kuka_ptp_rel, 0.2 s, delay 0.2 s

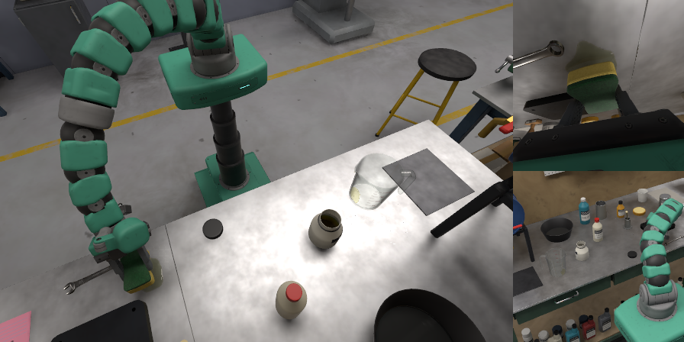R joints 17 21 23 15 15 11 -73, 627 -431 59, 53 0 -85, 0 100 0, 52. Torso joints 439. Camera 915 -201 724, -54 21 -82, 41 91 -3

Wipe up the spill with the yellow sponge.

PTP_REL {A1 -1.48, A2 0.73, A3 1.10, A4 -0.40, A5 2.02, A6 0.00, A7 -2.67}
GRIP(50.9)
